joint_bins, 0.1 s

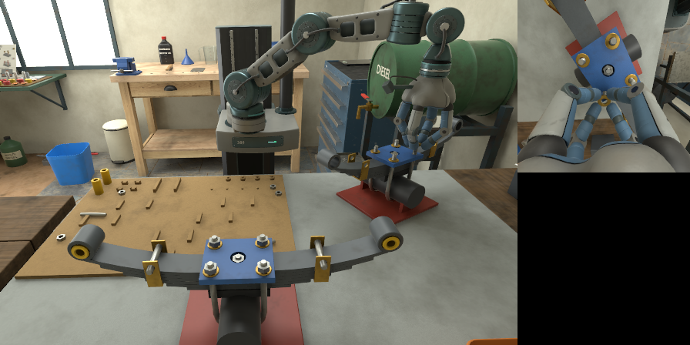R joints -5 -53 45 48 -3 87 -72, 489 438 181, 0 0 -100, -67 74 0, 20, tips 0 -19 157, 20 0 157, 0 20 157, -19 0 157. Torso joints 592. Base. Camera 1216 36 487, -89 1 -46, 2 100 -2

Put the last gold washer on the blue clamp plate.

128 128 127 129 128 127 128 8 128 128 128 128 128 128 128 128 128 128 128 128 128 128 128 128
